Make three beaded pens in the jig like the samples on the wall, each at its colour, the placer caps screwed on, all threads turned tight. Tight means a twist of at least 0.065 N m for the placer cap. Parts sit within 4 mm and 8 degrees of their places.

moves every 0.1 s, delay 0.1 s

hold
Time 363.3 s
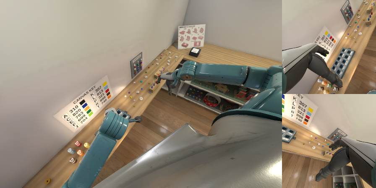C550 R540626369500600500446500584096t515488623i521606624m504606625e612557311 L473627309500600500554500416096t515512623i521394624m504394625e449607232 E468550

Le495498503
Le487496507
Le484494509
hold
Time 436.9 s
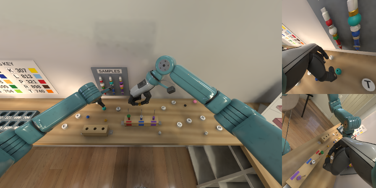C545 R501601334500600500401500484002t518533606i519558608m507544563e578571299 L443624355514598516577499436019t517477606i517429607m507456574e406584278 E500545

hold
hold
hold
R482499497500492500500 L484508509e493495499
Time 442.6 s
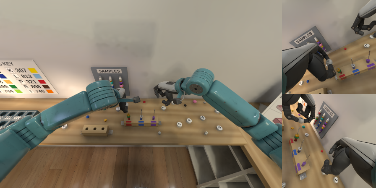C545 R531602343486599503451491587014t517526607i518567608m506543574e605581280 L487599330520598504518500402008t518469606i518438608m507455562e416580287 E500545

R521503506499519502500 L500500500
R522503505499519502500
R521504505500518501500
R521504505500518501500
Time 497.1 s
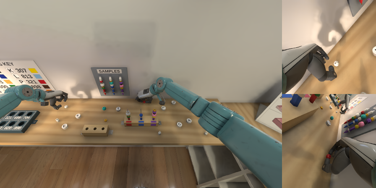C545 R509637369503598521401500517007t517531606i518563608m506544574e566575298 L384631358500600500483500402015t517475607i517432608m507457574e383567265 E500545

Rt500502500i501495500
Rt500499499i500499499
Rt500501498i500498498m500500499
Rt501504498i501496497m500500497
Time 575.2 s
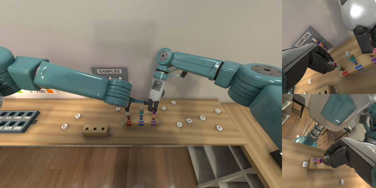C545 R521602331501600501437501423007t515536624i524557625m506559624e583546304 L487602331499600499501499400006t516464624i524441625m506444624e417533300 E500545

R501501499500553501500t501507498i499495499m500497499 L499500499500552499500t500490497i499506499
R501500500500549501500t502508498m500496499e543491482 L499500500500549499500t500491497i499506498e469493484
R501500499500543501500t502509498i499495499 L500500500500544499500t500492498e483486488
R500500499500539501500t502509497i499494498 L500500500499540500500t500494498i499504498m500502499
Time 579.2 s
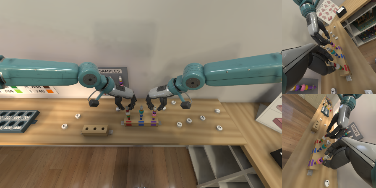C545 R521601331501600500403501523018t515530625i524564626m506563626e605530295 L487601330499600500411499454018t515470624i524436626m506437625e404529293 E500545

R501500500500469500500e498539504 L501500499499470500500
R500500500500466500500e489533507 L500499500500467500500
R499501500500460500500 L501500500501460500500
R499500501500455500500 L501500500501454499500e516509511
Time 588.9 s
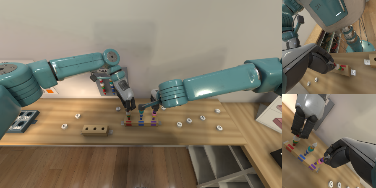C545 R520602330500600500523500597004t515538623i524556625m506559624e586535304 L488601331501600499455501589005t516463623i524443625m506443624e432545304 E500545

R499500499500523500500 L501500500501523501500
R500500500t501506498i499496498m500497498
Rt501504499i499497499m500497499 Lt497495498i499503499m500502499
hold
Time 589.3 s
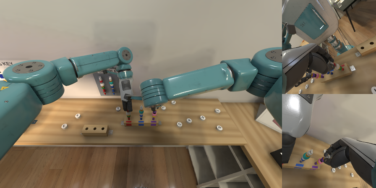C545 R520601330500600500542500591005t515537624i524556625m506559624e581536305 L488601331501600500474500597005t516463623i524443625m506442624e439544305 E500545

R500500500500498499500t500503499i499498499m500499499 L499500501500498501500t499497499i500502499m500501499
R500499500500496499500t500501500i500499500m500500499 L499499501500496501500t501499500i501500500m500501500
R501499499499485500500t500500499i500501500m500501500 L499499500500485500500t501500500i500499500m500500499
R502499500499466500500t500499500i500502500m500501500e532491491 L499500500501465500500t501501500i500498500m500499500e464498495
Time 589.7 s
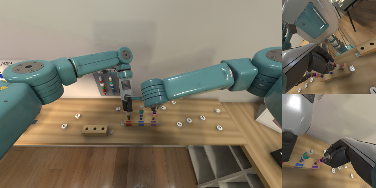C545 R520601330501600500532500595007t515536624i524557625m506560624e583535304 L488601331500600500464500593007t516464624i524442625m506441624e436544305 E500545

R502500500500451500500t500498500i500502500m500502500 L499500499501451500500t500502500i500498500m500498500
R501500499500446500500t500497500i500503500m500503500e546492481 L499499499500446500500t500503500i500497500m500498500e445495485
R501500500499447501500 L499500499500446499500m500498500
R501499501499450501500t500498500i500503500m500501500e529492483 L499500499500450499500t500502500i500497500
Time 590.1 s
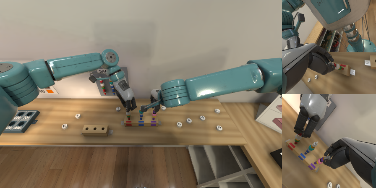C545 R521602330501600500468501595012t515534624i524559625m506562624e600532298 L487601331499600500415499552012t515466624i524440625m506439624e414542299 E500545

R501499501500453501500t501498500i500503500e516483488 L500499498500454499500t500502500e468482484
R501499501500460501500t501498501m500500501 L500499499500461499500m500499501e481475489
R501499502500467501500t500498501 L500500499500467499500t500502501m500499501
R501500502500471500500 L500501499500470500500i499499501
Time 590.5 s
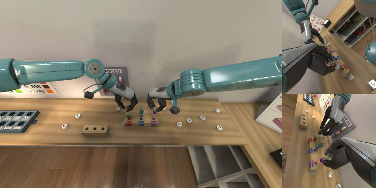C545 R521601330501600500418501557016t515531624i524563625m506563625e605526294 L487601331499600500400499491016t515468624i524437625m506437625e405533294 E500545

R500500502500471500500t500499500m501501500e502518502 L500500499500470500500m500499500
R499500501500470500500e503534503 L500499499500470499500e501480497
R500500500500470500500e501538503 L501500499500471499500e499495498
R500500500500470500500e494536505 L501500499500470500500
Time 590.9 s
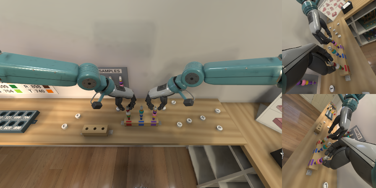C545 R521601331501600500401501517018t515530624i524563625m507564625e605537295 L487601330499600500414499450018t515470625i523436626m506436625e404526293 E500545

R500501500500465500500 L500500500500465500500
R500501501500458500500 L501499501500458499500
R499500501500452500500 L501499501500452499500
R499500501500448500500 L501500501501448500500e534506518
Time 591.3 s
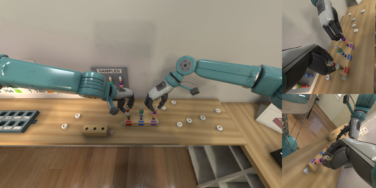C545 R521601331500600500411500454018t515530624i524563625m507564625e595546300 L487601330500600499462499408018t515470625i523436626m506436625e409530296 E500545

R499500501500446500500 L502500500501446500500
R499500501501445499500e443494515 L502500500501445500500e549506518
R499500500501453499500 L501500499500453500500
R500499500501474499500 L500500499500474501500
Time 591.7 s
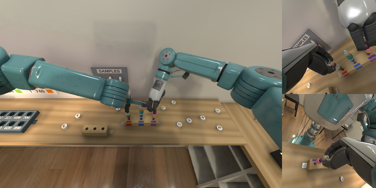C545 R520601331499600500461499408018t515530624i524563625m507564625e573546306 L488601330500600501529500404018t515470625i523436626m506436625e426533303 E500545

hold
hold
R500501501500500499500
hold
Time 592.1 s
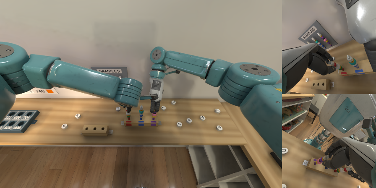C545 R521601331500600500474500403018t515530624i524563625m507564625e571546306 L488601330499600500542501409018t515470625i523436626m506436625e429533304 E500545

hold
R501500500501502500500t500504500i500497501m500495500 L500500501500502500500t500494499i500506499m500504500
R501500500501505500500t500505500 L500500502500504499500i500507499
R501500501500511500500t500505500i500495500m500495500 L500500502500510499500t500495500m500505500
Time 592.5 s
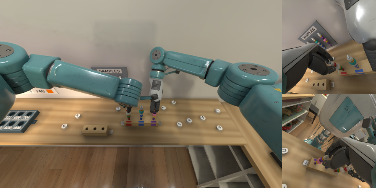C545 R521601331500600501471501404013t515533624i524561626m507560625e572546306 L488601330500600500540500408011t515466624i524441625m506439625e428533304 E500545

R501501500500518500500t500501499i500498499m499499499e518498498 L499501501500518500500t500499500i500501500m500501500
R501501500500532500500t501507498i499495498m499496498 L499501500500532500500t501494498i499502499m500502499e472493491
R501500499500545500500t501510497i499494498m499495498 L499501500499545500500t501492497i499503498m500502498
R501500499500552501500t502513496i499493498m500494498 L499500499499552500500
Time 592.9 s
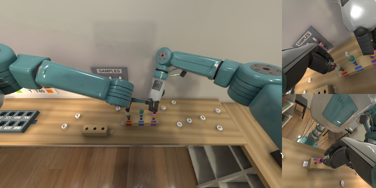C545 R521602331501600500432501426006t514536624i524558625m506557624e585546304 L488602330500600500496500400007t516463624i523442625m506442624e417532300 E500545

R501500499500552501500t502514496i498492498m500495498e550495482 L499500499500552500500t500492497i500505498m500503498e463493481
R500500499500547501500t503514495m500494497 L499500500500548499500t500490496i499506498m500504498
R500500499500542501500t503512496m500494498 L499500500500543499500t500489496i499507498m500505498e486482489
R500500499500538501500t503510497i499493498m500495498e523481487 L499499501500538499500t500488495i498508497
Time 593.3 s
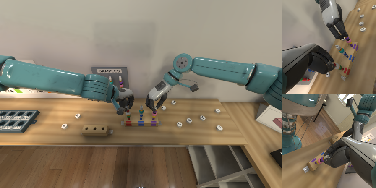C545 R521601331501600500402501480004t514538623i524558626m506556624e602542297 L487602330499600499437499422005t516462623i524442624m506442624e405527293 E500545

R500500499500534500500t503508498i499494498m500496499 L500499501500533500500m500505498
R500500499500530500500t503507498m500497499 L500499502500529500500t500488496e500504501
R499500500500529500500t503506498i499495498 L500499502500528500500e493525501
R499500499500529500500t502505499i499496499m500498499e499478498 L500500501500530500500e493538502
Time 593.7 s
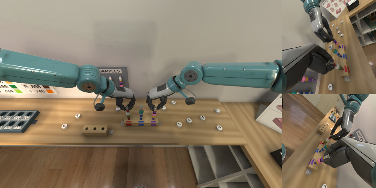C545 R521602331501600500406501534005t515537624i524558625m506556625e606533294 L487602331499600500407499465005t516462623i523442624m506442624e404528293 E500545

R499500499500530501500t502504499 L500500500500531500500e498541503
R500500499500531501500i499497499 L500500500500531500500
R500500499500534500500t502504499m500499499 L500500501500534500500
R499500500500541500500t502503499e487508509 L500500501500541500500
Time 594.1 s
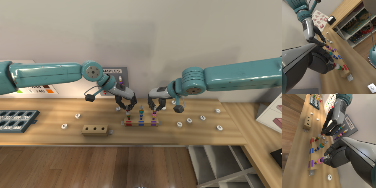C545 R521601330501600500426501567006t515536624i524558626m506556625e605531295 L487601331500600500400500504005t516462623i523442624m506442624e407542296 E500545

R498500501500548500500 L500500501500548500500
R498500501501552501500t502504499e467507518 L501500501500551500500
R499500500501553500500t502505498m500498499 L501500501501553500500
R499500500500553500500t503506498m500497499e454507518 L501500501501553501500e556497514
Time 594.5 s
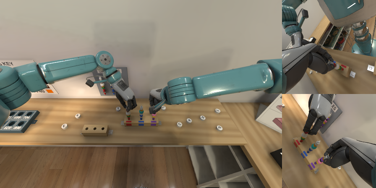C545 R521602330500600500497500600006t515536624i524558625m507557625e592534301 L488602331501600500434501575005t515462623i523442624m506442624e425546303 E500545

R498500500500548500500i499496499 L501500500500548501500
R499500499500530499500t502507498 L501500500501529501500
R500500499500511499500t502508498i498495498m499497498 L500500501501511501500
Rt502506499m499497499 Lt500490497i499506499m500504499
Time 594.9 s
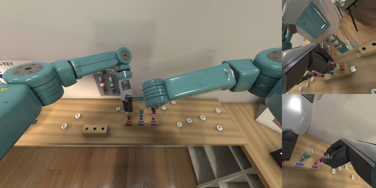C545 R520602330500600500542500591006t515536624i524558626m507556625e581537305 L488602331501600499473501596005t515462623i523442624m506442624e439545305 E500545

Rt502504499i499496499m500498499 Lt500493498i500505499m500503500
L500500500m500503499
Ri500497499m500499499 Lm500502499
R499499500500498500500t501502499i500499499 L500500500500498500500t500497499i499502499m500501499
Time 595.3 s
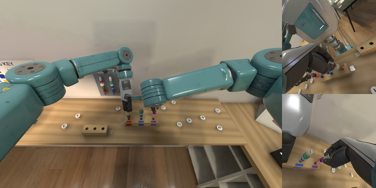C545 R520602330500600500542500591006t515536624i524558626m506556624e581537305 L488602331500600500474500597005t515463623i524443625m506442624e439545305 E500545

R499499500500495500500t499500500i499500500m499500500 L500500501501495500500t500499500i499500500m500500501
R500499500500481500500t500499500i499501500m500501500 L499500501501481500500t500501500i499499500m500499500e480497498
R501499500500462500500t500498500i499502500m500502500 L498500500500461500500t500501500i500498500m500498500
R502500500499450500500t500498500i500502500m500502500e545491484 L499499499500449500500t500502500i500497500m500498500
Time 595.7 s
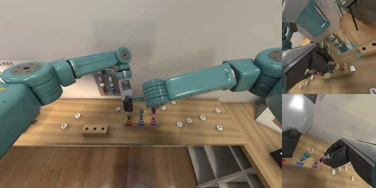C545 R520602330500600500522500597008t515535624i524559626m506557624e588535303 L488602331500600501455499589008t515464624i523441625m506441625e430545304 E500545

R502500500499446500500t500497500i500503500m500504500 L499499499500445500500t500502500i500497500m500497500e446496485
R501499500500447501500t500497500i500503500 L499499499500447499500
R501500500500450501500m500503500e527489484 L499500498500451499500t500502500e459489482
R501500501499455500500m500502501 L500500498500455499500t500503500i500499500e468481484
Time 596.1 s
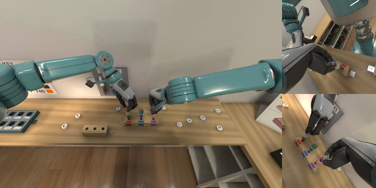C545 R521602330501600500440501580016t515531624i523563626m506561624e603531296 L487602331499600500403499523014t515467624i523438625m506438625e410542297 E500545

R501499502499462501500 L500500499500462499500m500499500
R501499502500467501500m501501501 L500500499500467499500i500499500e489475492
R501500502501470501500t500499500 L500500500500469499500t500501500
R500500502501470500500e502520502 L500499499500469500500
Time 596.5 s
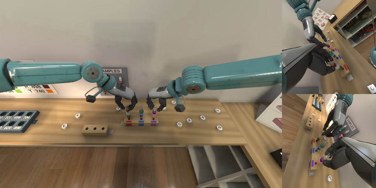C545 R521601330501600500411501545017t515531624i523563626m506563626e605528294 L487602331499600501403499477017t515469624i523437625m506437625e404531293 E500545

R500500501500469500500e502536503 L500500498499469500500e499491498
R501500500499468500500e498539504 L501500499499469499500
R500500500500466500500e489535507 L500500500500467499500
R499501500500460500500 L500500500501461500500
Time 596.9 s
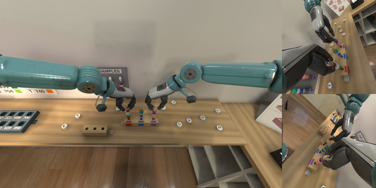C545 R521601331500600500400500494018t515530624i523563626m507563626e603542296 L487602330499600499427499432017t515469624i523437625m506437625e404529293 E500545

R500500501500455500500 L502499501501454500500
R499500501500450500500 L502500501500449499500
R499501501501447500500e450502518 L502500501500447499500e539508520
R499501501501445499500 L501500500500445500500
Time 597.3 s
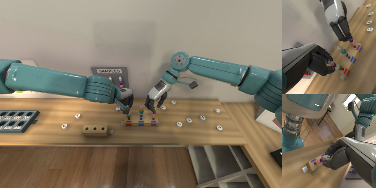C545 R521601331499600500429499430018t515530624i523563626m507563626e587548303 L488602330500600500491500400017t515469624i523437625m506437625e414534299 E500545

R499500501501446499500e444492512 L501500500500446501500e549507517
R499499500500463499500 L501500499500463501500
R500499501 L501500499500485501500
R501500501501497499500
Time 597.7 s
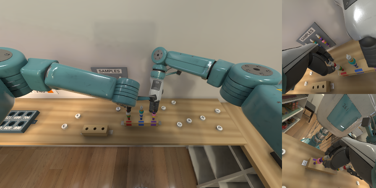C545 R520601331499600499474499404018t515530624i523563626m507563626e571546306 L488601330500600500542500409017t515469624i523437625m506437625e428536304 E500545

hold
L500500500500500500500
R500500500
Rt500501501i500498500m500497500 Li500501500
R499500500500502500500t500504501i500494500m500494500 L499500501500502500500t500496500i500504500m500504500
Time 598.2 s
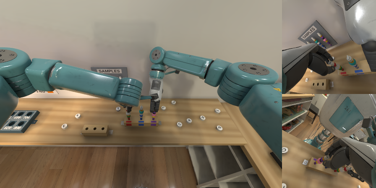C545 R520601331500600500475500403018t515530624i523563626m507563626e571546306 L488601330500600500543500410017t515469624i523437625m506437625e428536304 E500545

R498501500500504500500t500505500 L499501502500504500500
R499501500500509500500t500502499i500498499m500498499 L499501501500509500500i500504500m500504500
R500500499500516500500t501507498i500497498m499497498 L500501500500516500500t500497500i500503500m500504500
R501500499500529500500t501510497i499495498m499495498e531499495 L499500500500529500500t501499500i500501500m500501500
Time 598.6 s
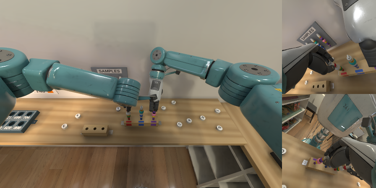C545 R520601331500600500465500406009t515534624i524558625m507558625e574546306 L488601330500600500533500406010t515466624i524441625m506441625e424536303 E500545

R501501499500543500500t501514496i499493498m499493498 L499500500500543500500t501493498i499503499m500502499
R502501500500551500500t502515495i498492498m500493497 L499500500500551500500t501487496i499506498m500504498e457492482
R502500499500553500500t502513496 L499501500500553500500t501485495i499507497m500505497
R502500499500549500500t502511497i499493498m500495498e543491482 L499500500500549500500i499508497m500506497
